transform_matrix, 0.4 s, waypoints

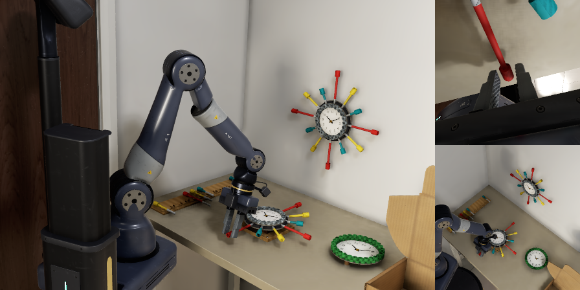R 238 -232 843, -29 12 -95, -38 -93 0, 25. Camera -1163 -767 1607, 88 37 -31, 40 -92 4
matrix: 0.878 -0.379 -0.293 0.238 -0.361 -0.925 0.117 -0.232 -0.315 0.003 -0.949 0.843; gripper: 0.025

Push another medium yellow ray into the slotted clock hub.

matrix: 0.879 -0.378 -0.290 0.240 -0.361 -0.926 0.112 -0.225 -0.310 0.006 -0.951 0.873
